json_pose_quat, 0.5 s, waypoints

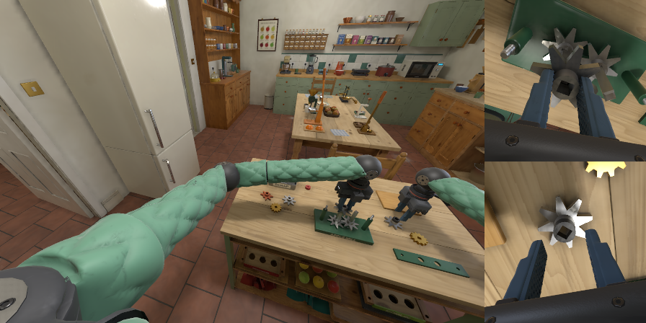R 804 -511 874, 0 0 -100, -100 -2 0, 40. L 711 -247 937, 0 0 -100, 19 -98 0, 25. Base. Camera 149 20 1500, 77 25 -58, 31 -95 -1
{"right": {"position": [0.804, -0.511, 0.874], "rotation": [0.000, 0.713, -0.702, 0.000], "gripper": 0.040}, "left": {"position": [0.711, -0.247, 0.937], "rotation": [0.002, 0.995, 0.097, -0.001], "gripper": 0.025}, "base": [0.000, 0.000, 0.000]}

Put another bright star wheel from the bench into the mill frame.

{"right": {"position": [0.806, -0.510, 0.823], "rotation": [0.001, 0.715, -0.699, 0.001]}, "left": {"position": [0.711, -0.247, 0.876], "rotation": [0.003, 0.995, 0.097, 0.001], "gripper": 0.000}}
